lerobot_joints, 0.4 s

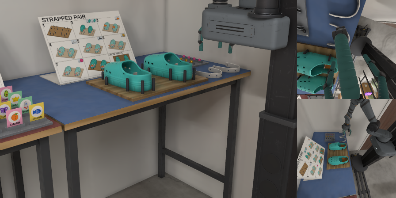R joints 28 14 44 122 -3 18 -16, 434 -278 118, -1 2 -100, -53 -85 -1, 128. Torso joints 869. Base. Camera -588 1031 449, 71 -63 -32, -66 -75 0
{"j1.pos": 27.8, "j2.pos": 13.6, "j3.pos": 43.6, "j4.pos": 121.6, "j5.pos": -2.6, "j6.pos": 18.1, "j7.pos": -15.7, "grip.pos": 100, "t1.pos": 869.1, "forward.pos": 0.0, "left.pos": 0.0, "turn_left.pos": 0.0}

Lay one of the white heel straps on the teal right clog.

{"j1.pos": 28.0, "j2.pos": 14.7, "j3.pos": 55.3, "j4.pos": 117.6, "j5.pos": -0.6, "j6.pos": 8.8, "j7.pos": -14.5, "grip.pos": 100, "t1.pos": 869.2, "forward.pos": 0.0, "left.pos": 0.0, "turn_left.pos": 0.0}
